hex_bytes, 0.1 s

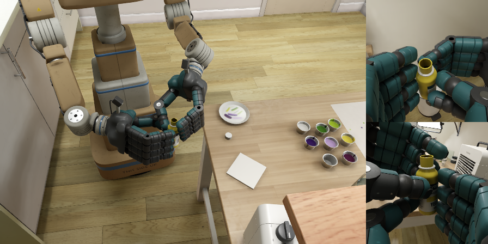R -35 657 494, 99 8 -15, -14 -13 -98, 25, tips 0 -25 179, 43 26 184, 14 26 184, -14 26 184, -43 26 184. L -12 621 509, -28 29 -91, -95 3 31, 25, tips 0 26 178, 43 -25 182, 14 -25 182, -14 -25 182, -43 -25 182. Camera 818, 1 76 64, 100 -2 0

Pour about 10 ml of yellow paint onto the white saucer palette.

800800800800800800EF3800800800800800800800800800800800800800800800800800800800800800EE7800800800800800800800800800800800800800800800
